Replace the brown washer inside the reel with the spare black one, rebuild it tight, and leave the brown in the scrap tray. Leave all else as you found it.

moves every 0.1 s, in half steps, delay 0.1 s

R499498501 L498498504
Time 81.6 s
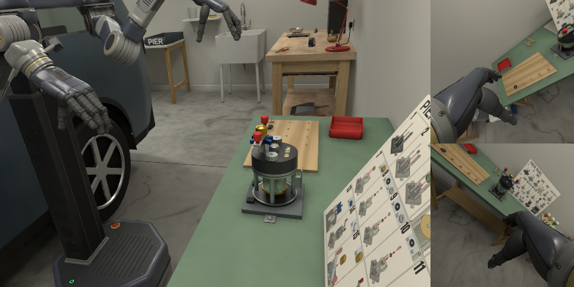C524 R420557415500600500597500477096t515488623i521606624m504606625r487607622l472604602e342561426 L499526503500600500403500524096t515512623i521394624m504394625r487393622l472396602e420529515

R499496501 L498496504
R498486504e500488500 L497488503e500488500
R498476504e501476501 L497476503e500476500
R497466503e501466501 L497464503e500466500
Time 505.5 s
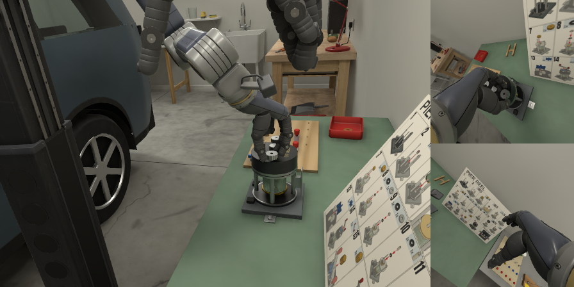C524 R500509312500600500600500492096t515488623i521606624m504606625r487607622l472604602e421513310 L522572394500600500417500444026t515474624i524433626m507432625r490460566l478461559e479524455

Lt500495500i500507500m500506500
Lt500501500i500507500m500506500
Lt500499499i500502499m500501499
Lt501492498i499504498m499503498r500500499
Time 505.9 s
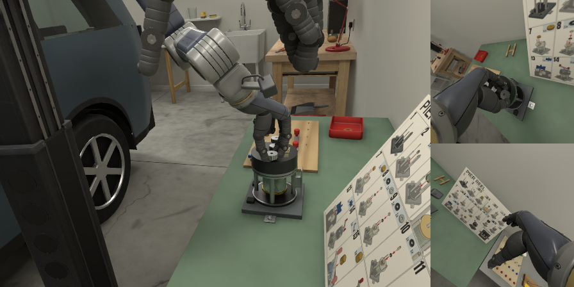C524 R500509312500600500600500492096t515488623i521606624m504606625r487607622l472604602e421513310 L522572394500600500417500444019t515472625i524439627m507437626r490460566l478461559e479524455

Lt501486496i499505497m499504497r500500497l501500497
Lt501484496i498507498m500506498
L497498503500532500500r500500497
L498498504500574500500i498508498m500506498r500500497l501499498e482518570
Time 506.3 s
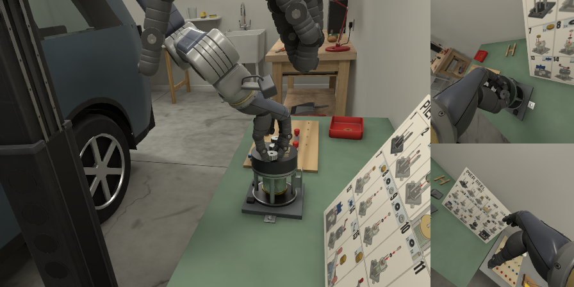C524 R500509312500600500600500492096t515488623i521606624m504606625r487607622l472604602e421513310 L522572394499600500415500447017t515470624i524438626m506437625r490460563l479461557e479524455

L498498504499598499500t501487496l501499498
L498498504499606499500r500500497l500499498e464520589
L497498503500606500500
L499498501500606500500t499487496r500499497l500500498e486498574
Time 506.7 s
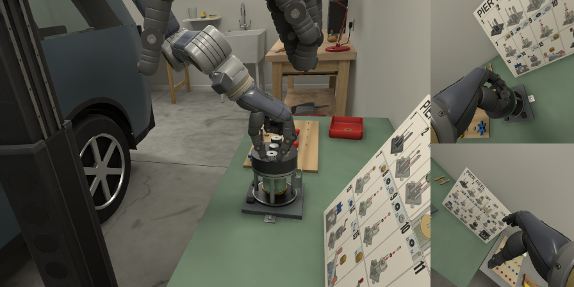C524 R500509312500600500600500492096t515488623i521606624m504606625r487607622l472604602e421513310 L522572394500600500401500517017t516469624i524438626m506438625r490460560l479460554e473529472

L499498501499604499500
L497498503497600500500i499509497r500499498l500499498e548460565
L497498503499596501500
L497500503500592500500r499499498
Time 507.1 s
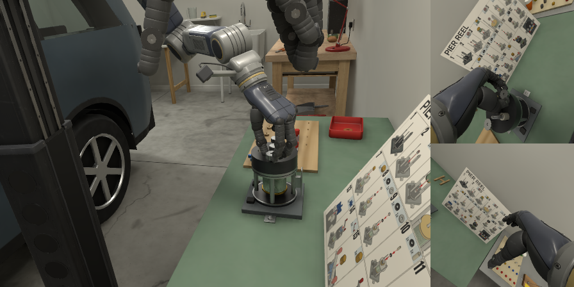C524 R500509312500600500600500492096t515488623i521606624m504606625r487607622l472604602e421513310 L522572394500600500441500580016t515469624i524439626m506437625r490459557l479459552e475525487

L498500504500588500500
L498498504501586501500
L498498504501586501500
L500498503500592503500
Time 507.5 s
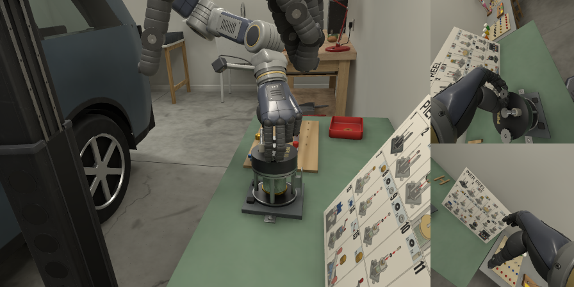C524 R500509312500600500600500492096t515488623i521606624m504606625r487607622l472604602e421513310 L522572394501600501502499600016t515469624i524439626m506437625r490458556l478459552e492512490

L500498503500600503500
L498498504499604501500
L497498503499606501500
L499496501500580500500
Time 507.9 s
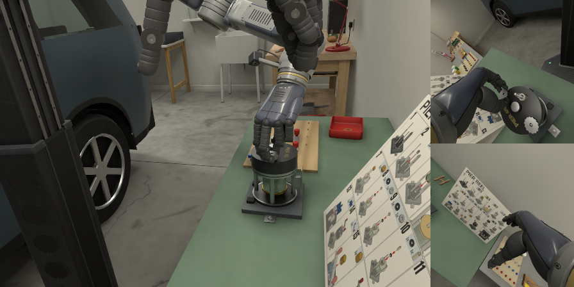C524 R500509312500600500600500492096t515488623i521606624m504606625r487607622l472604602e421513310 L522572394500600500569500572016t514469624i524439626m506437625r490458556l478459552e501505476

L499496501500536500500t502489497i498507497r500499500l500499499
L497496503500508500500
Lt501488496i498508497
Lt501488497
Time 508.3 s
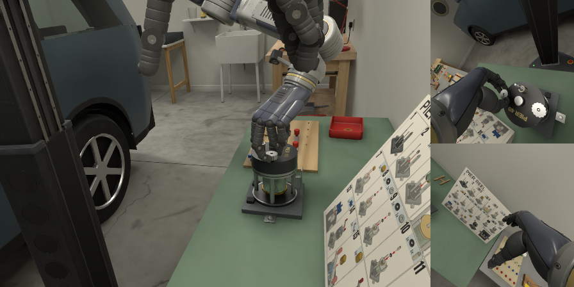C524 R500509312500600500600500492096t515488623i521606624m504606625r487607622l472604602e421513310 L522572394500600500586500552017t515469624i524439625m506437625r490457556l478458551e504501464

Lt500494499i499504499m500503499
L499498501500496500500t501500500i500499500m500499500
L497498503500468500500t500501500i500498500m500498500e497506532
L498498504500428500500t500503500i500497500m500497500
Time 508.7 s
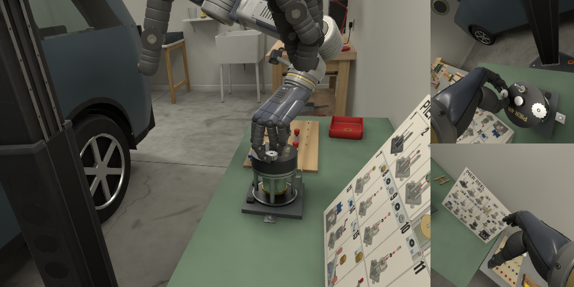C524 R500509312500600500600500492096t515488623i521606624m504606625r487607622l472604602e421513310 L522572394500600500583500555019t515471624i524437626m506436625r490457556l478458551e504501464

L498500504500404500500t500503500i500497500m500496500
L498500504500396500500t500503500e459536594
L497498503500400500500t500501500i500497500l500500501
L496498501500410500500t500501500m500499500r500501502l501502502
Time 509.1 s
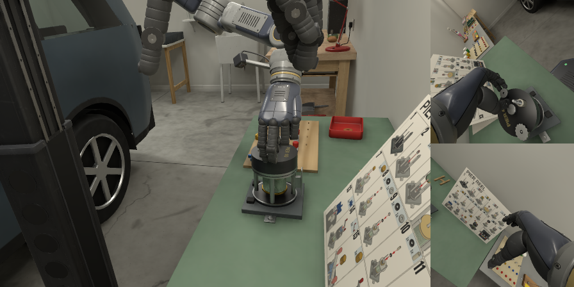C524 R500509313500600500600500492096t515488623i521606624m504606625r487607622l472604602e421513310 L523572395500600501528499596025t515473624i524434626m506433625r490457556l478458551e498507483

L496498498500418500500
L496498498500420500500r500500503l501502502
L496500501500418500500r500500504l500501504
L499500501499416499500t500501500l500501503
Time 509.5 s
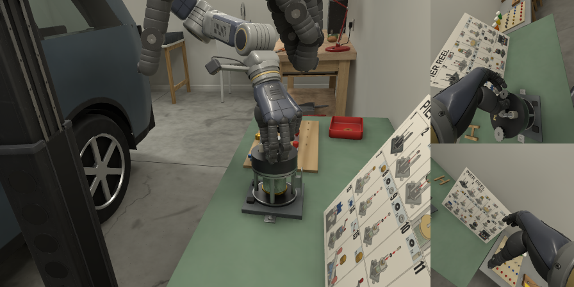C524 R500509312500600500600500492096t515488623i521606624m504606625r487607622l472604602e421513310 L522572394499600501466499594027t515474624i524432626m506432625r490458559l479460553e489513492

L500498503499410499500r500500503
L500498503501404499500r500500502l500500502
L500502503503398500500r500500502e461538427
L498502504503394500500r500500502l501500502
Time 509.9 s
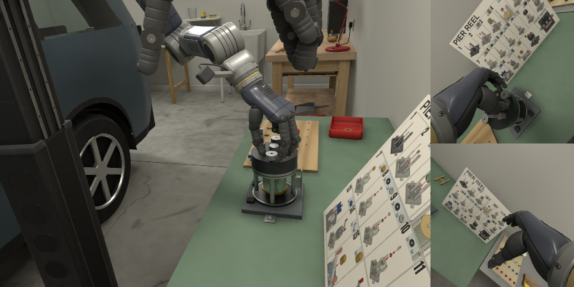C524 R500509312500600500600500492096t515488623i521606624m504606625r487607622l472604602e421513310 L522571394500600499414500552028t515475624i524432626m506432625r490458563l478461557e474526484

L498502504503392500500l501500502e520498417
L498502504501394499500r500501501
L500500503501394499500r500501501
L497500503503406500500l500500501
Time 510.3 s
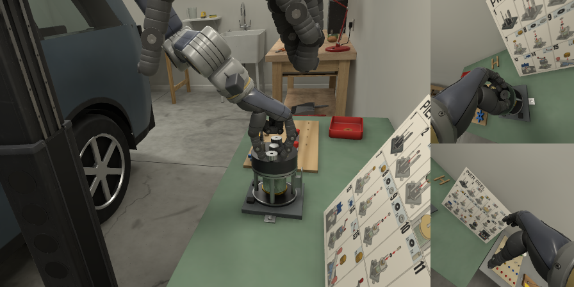C524 R500509312500600500600500492096t515488623i521606624m504606625r487607622l472604602e421513310 L523572394500600499403500475028t515475624i524432626m506432625r490459565l479461559e476527467

L494498503503446500500r500501501
L494498503500484500500
hold
hold
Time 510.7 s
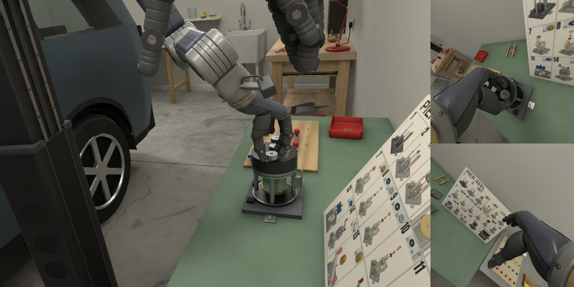C524 R500509312500600500600500492096t515488623i521606624m504606625r487607622l472604602e421513310 L522572394500600500417500444028t515475624i524432626m506432625r490460566l478461560e479524455

hold
hold
L500500500
L500500500
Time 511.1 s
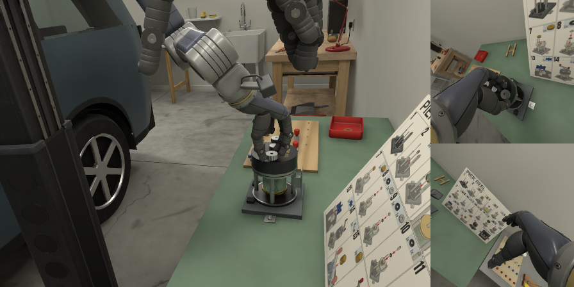C524 R500509312500600500600500492096t515488623i521606624m504606625r487607622l472604602e421513310 L522572394500600500417500444028t515475624i524432626m506432625r490460566l478461560e479524455

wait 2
Lt500499500i500503500m500502500
Lt500495500i500506500m500505500
Lm500505500
Lt500496500i500506500m500505500
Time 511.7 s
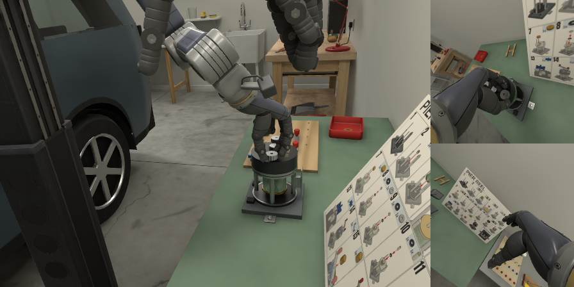C524 R500509312500600500600500492096t515488623i521606624m504606625r487607622l472604602e421513310 L522572394500600500417500444024t515473624i524434626m506434625r490460566l478461560e479524455

Lt500501500i500506500m500505500
Lt500499500i499502500m500501500
Lt501493498i499503498m500503498l500500499
Lt502487497i499504498m500505497r500500497l501500497
Lt502484496i499506498m500507497
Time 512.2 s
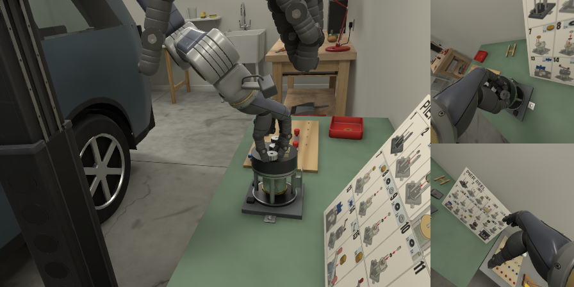C524 R500509312500600500600500492096t515488623i521606624m504606625r487607622l472604602e421513310 L523572394500600500417500444019t515472624i524439626m506437626r490460566l478461559e479524455

L498498504500530500500t501486496i499507498r500500497e500504530
L500500503500574500500t501486496r500500497l501500498
L498500504500600500500l501500498
L498498504500606500500r500500497l500500498e467520592
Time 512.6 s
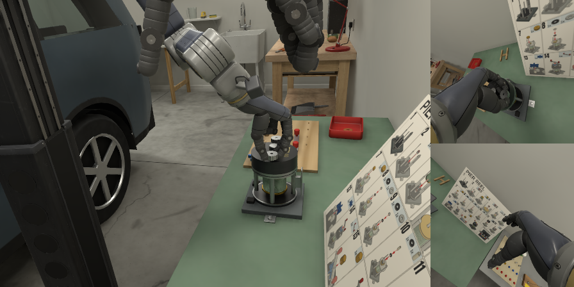C524 R500509312500600500600500492096t515488623i521606624m504606625r487607622l472604602e421513310 L522572394500600500405500468017t515470624i524439625m506438625r490460562l479461556e478526462

L497498503500606500500r500500497l500500498
L499498501500606500500e492494577
L499498501497604500500r500499498l500499498
L497498503497600500500e551456565
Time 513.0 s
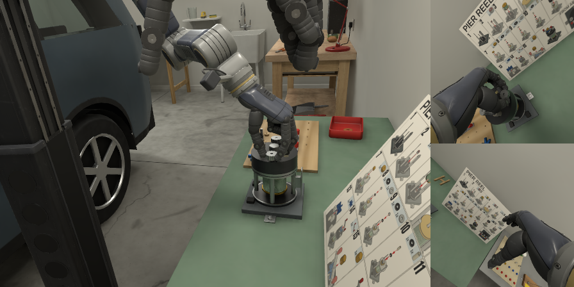C524 R500509312500600500600500492096t515488623i521606624m504606625r487607622l472604602e421513310 L522572394500600501411499545016t516470624i524439625m506438625r490460559l479461554e472528480

L497500503500594500500
L498500504500588500500r500499498l500499499
L498500504500586503500
L498500504501584501500
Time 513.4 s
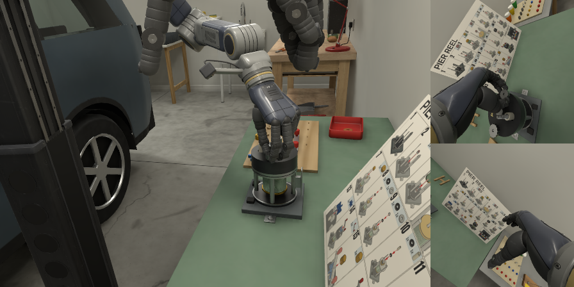C524 R500509312500600500600500492096t515488623i521606624m504606625r487607622l472604602e421513310 L522572394501600501462500593016t515469624i524439625m506438625r490459557l479459552e485517491

L500500503500584500500t500487496r499498499l500499499
L500500503499590501500
L500500503500600503500
L500498503501606501500
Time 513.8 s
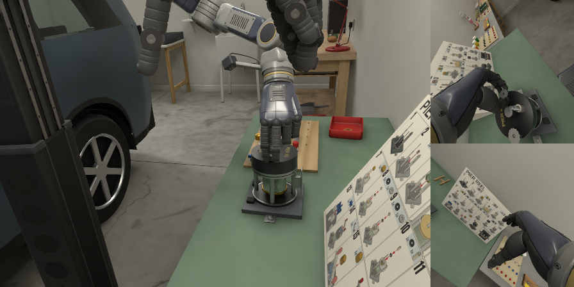C524 R500509312500600500600500492096t515488623i521606624m504606625r487607622l472604602e421513310 L522572394501600500534500594016t516469624i524438626m506437625r490457556l478458551e499506481

L499498501500608500500
L499498501499584501500e526462404
L497496503500540503500
hold
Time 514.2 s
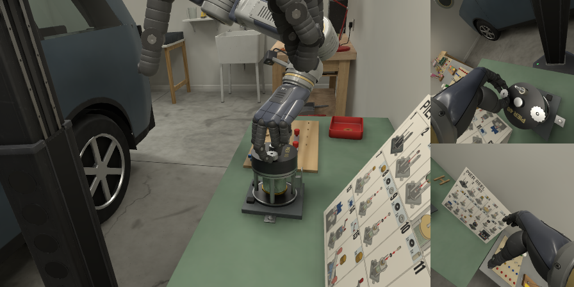C524 R500509312500600500600500492096t515488623i521606624m504606625r487607622l472604602e421513310 L523572394500600499583500555016t516469624i525438626m506437625r490457556l478458551e504500466

Lt498488496i498509497
hold
hold
L499498501501498499500t500490498i499506499m500506498
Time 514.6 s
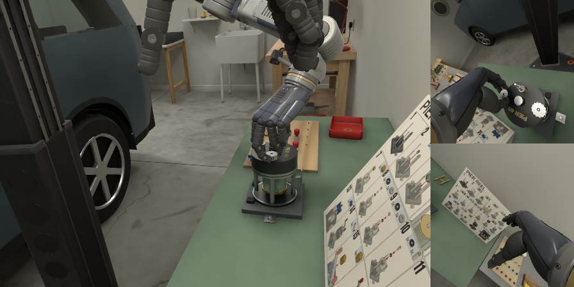C524 R500509312500600500600500492096t515488623i521606624m504606625r487607622l472604602e421513310 L522572394499600500586501552016t514469624i524439625m506437625r490457556l478458551e505499464

L499498501501490499500t500497499i500502499m500502499
L499498501500454500500t500501500i500499500m500499500
L498500504500416500500t500502500i500498500m500498500
L498500504499398499500t501503500i499496500m500496500e464536603
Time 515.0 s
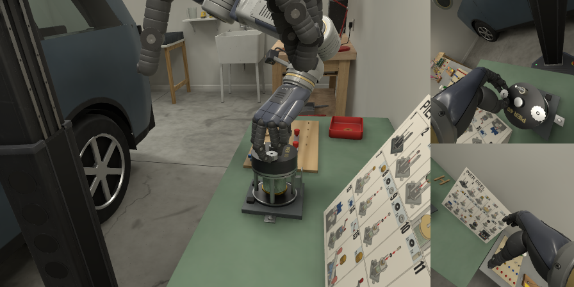C524 R500509312500600500600500492096t515488623i521606624m504606625r487607622l472604602e421513310 L522572394500600501577500564018t514471624i525438625m506437625r490457556l478458551e504501469

L498498504499396499500t501504500i499496500m500496500
L496498501500404500500t500502500e451538566
L496498498500412500500i500498500e447544540
L497498500500414500500t500501500i500498500m500499500r500501501l500500501
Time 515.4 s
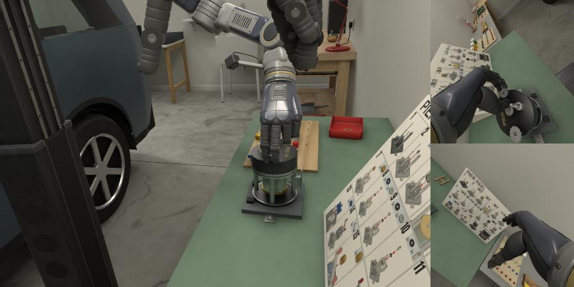C524 R500509313500600500600500492096t515488623i521606624m504606625r487607622l472604602e421513310 L522572395500600501513499599025t515473624i524433626m506432626r490457556l478458551e495509488

L497498500500414500500r500502504l500502504
L497500500500414500500t500501500l500501503
L500500503499408499500r500501507l501502505
L500500503501402499500r500501505l500500503
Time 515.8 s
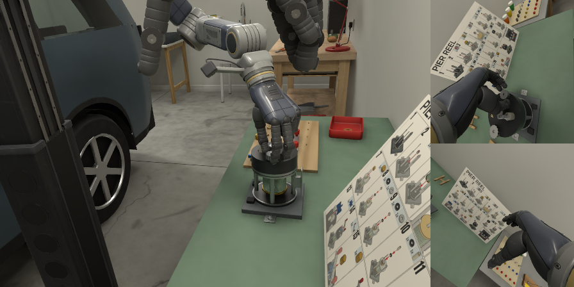C524 R500509312500600500600500492096t515488623i521606624m504606625r487607622l472604602e421513310 L522572394499600500451499587028t515474624i524431626m506431626r490459559l478459554e482519490

L500500503501398499500r500500504l500500503
L498502504503394500500r500500502l501500502e485520427
L498504504503394500500r500500502l501500501
L501502504501394499500l501500501
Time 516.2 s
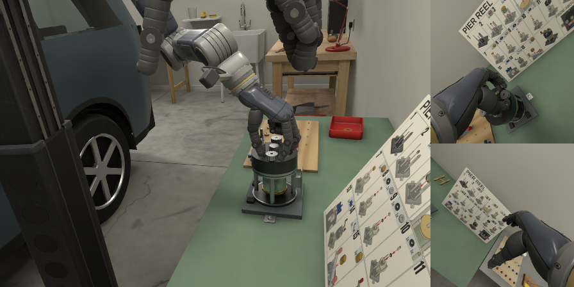C524 R500509312500600500600500492096t515488623i521606624m504606625r487607622l472604602e421513310 L522572394499600499404499530028t515474624i524431626m506431626r490459564l478460558e471529477

L498500504501394499500l500500501e541476406
L497498503503398500500
L496498501503434500500l500501501
L494498500501474501500
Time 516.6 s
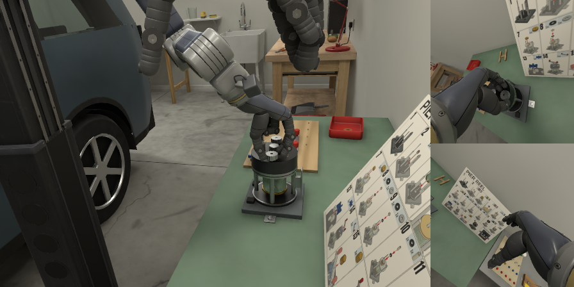C524 R500509312500600500600500492096t515488623i521606624m504606625r487607622l472604602e421513310 L523572394500600500411500454029t514475624i524431626m506431626r490460566l478460559e478525458

hold
Ll501500500
L498500504
hold
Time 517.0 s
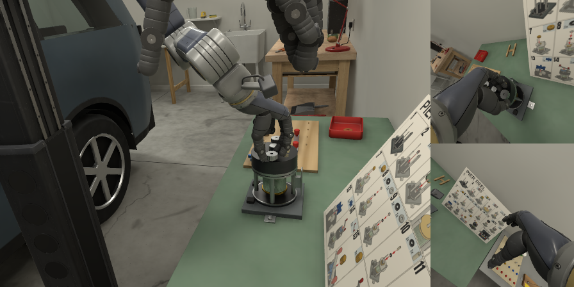C524 R500509312500600500600500492096t515488623i521606624m504606625r487607622l472604602e421513310 L522572394500600500417500444029t514475624i524431626m506431626r490460566l478461559e479524455

Lt501496501i500506500m500506500
hold
Lt500495500i500507500m500506500
Lt500494500i499507500m500506500
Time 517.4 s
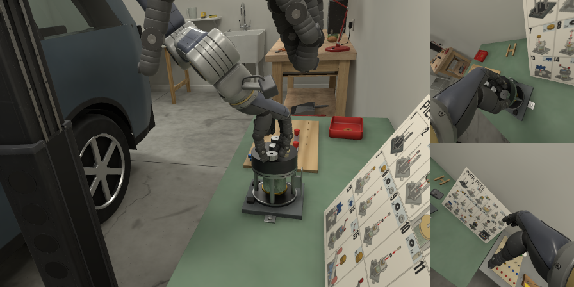C524 R500509312500600500600500492096t515488623i521606624m504606625r487607622l472604602e421513310 L522572394500600500417500444022t515472625i524436626m506436626r490460566l479461559e479524455

L498500504t500498499i499507499m500501499
Lt500496499i499503499m500503499
Lt501489497i499504498m500505498r500500499l500500499
Lt501487497i499504498m499506498r500500497l500500497
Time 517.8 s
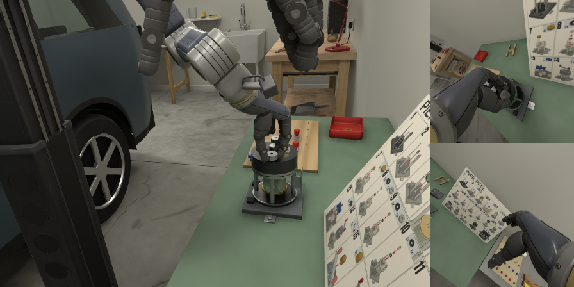C524 R500509312500600500600500492096t515488623i521606624m504606625r487607622l472604602e421513310 L523572394500600500417500444018t515472625i524440626m507438626r490460566l479461559e479524455

L497500503500520500500
L498500504500562500500r500500497
L498500504499594499500t500488496i499506498r500500497l501499498e473524586
L498500504499606499500t500486496l501499498
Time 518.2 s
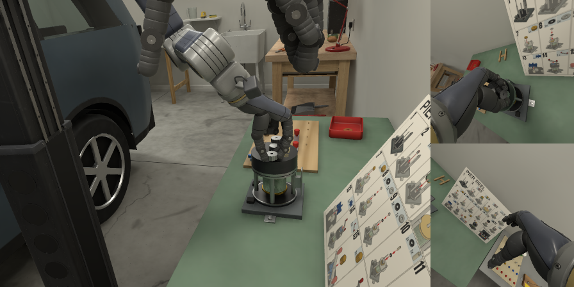C524 R500509312500600500600500492096t515488623i521606624m504606625r487607622l472604602e421513310 L522572394499600500404500471017t516470625i524439625m506438626r490460562l479461556e477526460

L498498504500606500500t500485495i499507498m500506497r500500497l501499498
L497498503500606500500t499485495l500500498e481502577
L499498501499606499500m500507497r500499497l500500498
L500498503499602499500i499508497l500500498
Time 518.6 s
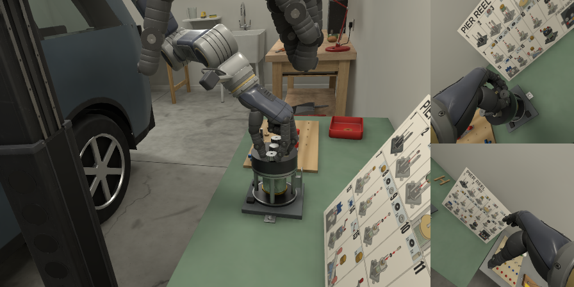C524 R500509312500600500600500492096t515488623i521606624m504606625r487607622l472604602e421513310 L522572394499600501412499548016t516469624i524439626m506438625r490460559l479460554e471529478

L498498504499598501500e568446557
L498500504499594501500r500499498l500499498
L498500504499590501500
L501498504500586500500
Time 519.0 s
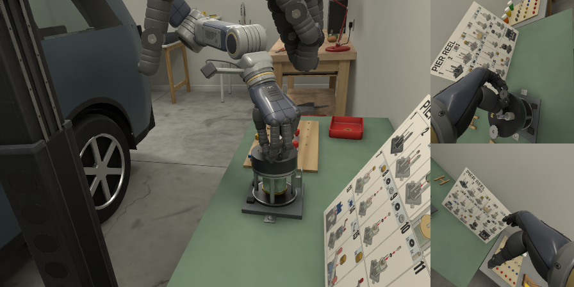C524 R500509312500600500600500492096t515488623i521606624m504606625r487607622l472604602e421513310 L522572394500600501466499594016t515469624i524439625m506438625r490458557l478459551e483519490

L501498504500586500500t499486496i498507498r499498499
L501498504500590500500
L501498504499596501500
L500498503499604501500
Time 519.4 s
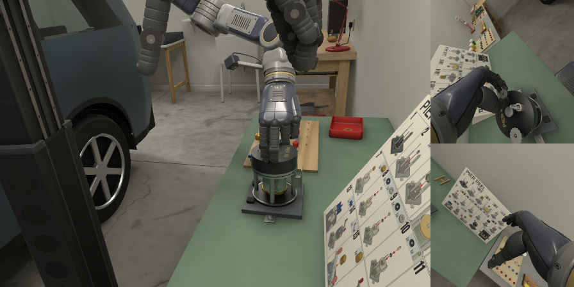C524 R500509312500600500600500492096t515488623i521606624m504606625r487607622l472604602e421513310 L522572394501600501531499595016t515469624i524439625m506437625r490457556l478458551e495509486

L501498501499608501500
L500496500499590501500e533456397
L500496500500548500500
L500496500500516500500
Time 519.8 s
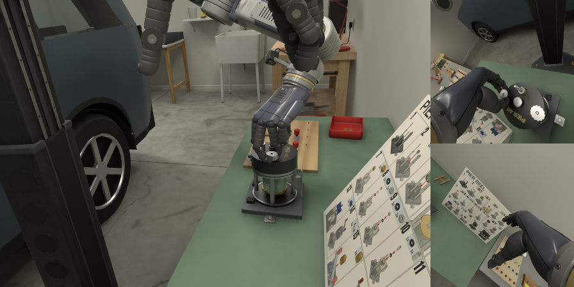C524 R500509312500600500600500492096t515488623i521606624m504606625r487607622l472604602e421513310 L522572394500600500585500553016t515469624i524439625m506437625r489457556l478458551e504500464

L499496501
hold
L500498500500498500500t499492498i499505499m500505498
L500498500501496499500t500499500i500501500m500501500
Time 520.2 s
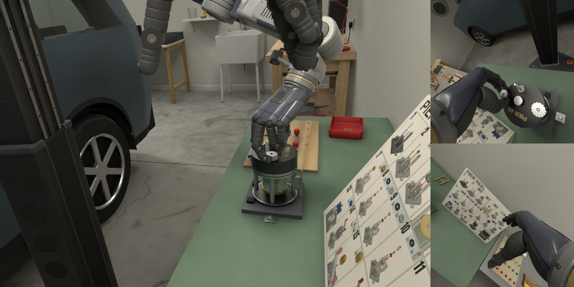C524 R500509312500600500600500492096t515488623i521606624m504606625r487607622l472604602e421513310 L522572394500600500586500551016t515469624i524439625m506437626r489457556l478458551e504500464

L499498501501480499500t500501500i500499500m500499500
L500498503500440500500t500502500i500497500m500497500
L500500503500408500500t500503500i500496500m500496500e470538598
L498500504499396499500t500504500i500496500m500496500
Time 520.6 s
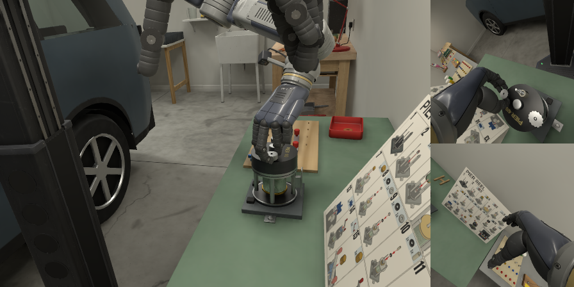C524 R500509312500600500600500492096t515488623i521606624m504606625r487607622l472604602e421513310 L523572394500600501566500575021t515472624i524436626m506435626r489457556l478458551e503503470

L496498504499398499500t500502500
L496496501500408500500e463522560
L496498501500416500500
L496500498500418500500i500499500r500501501l500500501
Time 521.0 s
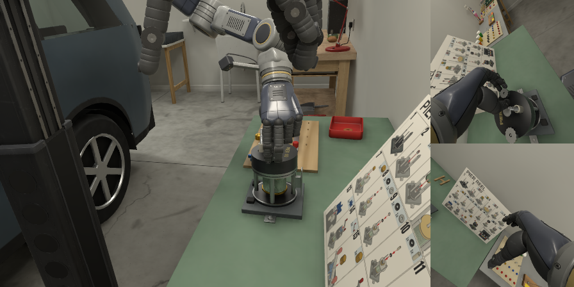C524 R500509313500600500600500492096t515488623i521606624m504606625r487607622l472604602e421513310 L523572395500600501500499600026t515474624i524433626m506432626r489457556l478458551e494510489

L496500498499420501500t500501500r500502504l500501503
L499498501500418500500r500501503
L500498503500412500500r500501507l501502505
L500498503500406497500r500501505l501500503
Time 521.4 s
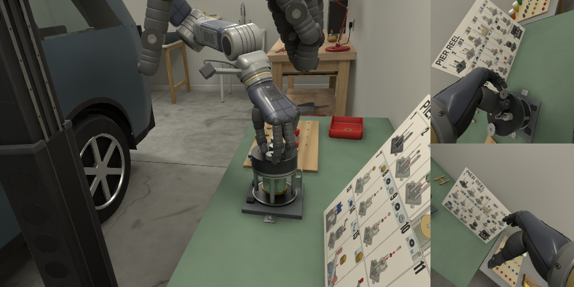C524 R500509312500600500600500492096t515488623i521606624m504606625r487607622l472604602e421513310 L522572394499600500443499582028t515474624i524432626m506432626r490458559l478460553e484519491

L500500503501400499500r500500504l500500503
L500502503503394500500r500500502l500500502e483522424
L498504504503394500500r500500502
L500502503501394499500l501500502e531488412
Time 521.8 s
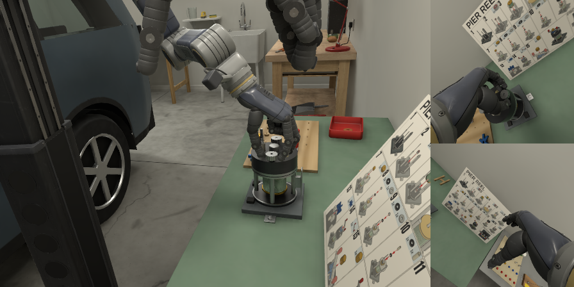C524 R500509312500600500600500492096t515488623i521606624m504606625r487607622l472604602e421513310 L522572394499600499402499520028t515474624i524432626m506432626r490459564l478460557e473529477

L500500503501394499500
L500498503503398500500r500501501l501500501
L494498503503434500500
L493498501500474500500l500501501
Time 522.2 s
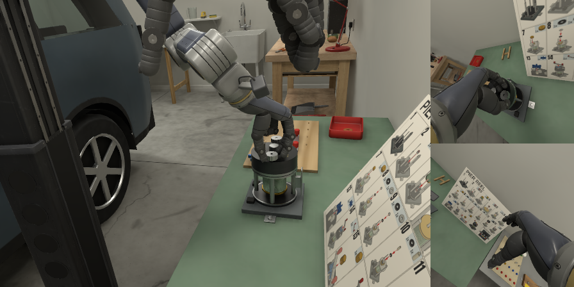C524 R500509312500600500600500492096t515488623i521606624m504606625r487607622l472604602e421513310 L523572394500600500414500448028t515475624i524432626m506432626r490460566l479460559e478525458

L497498503
hold
hold
hold
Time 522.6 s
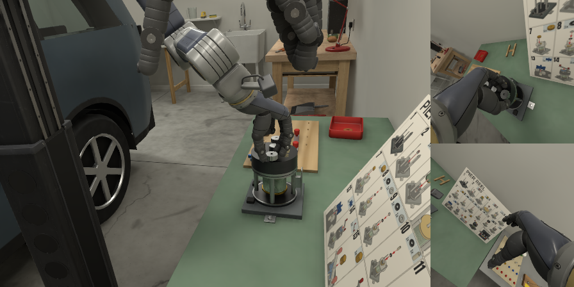C524 R500509312500600500600500492096t515488623i521606624m504606625r487607622l472604602e421513310 L522572394500600500417500444028t515475624i524432626m506432626r490460566l478461560e479524455

Lt500495500i500507499m500506499
hold
L497500503t500495500i499506500m500506500
Lt500501500i499505500m500502500
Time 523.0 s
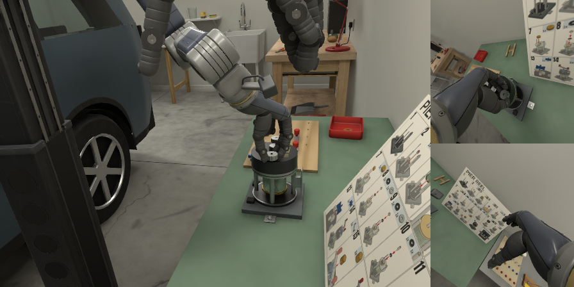C524 R500509312500600500600500492096t515488623i521606624m504606625r487607622l472604602e421513310 L522572394500600500417500444020t515472624i524438625m506436625r490460566l478461560e479524455

Lt500499500i499500500m500501500
Lt501493498i500502499m500503498r500500499l501500499
Lt501486496i499504498m500505497r500500497l501500497
Li499505498m500505498
L498498504500520500500i499506498m500506498r500500497l501500497
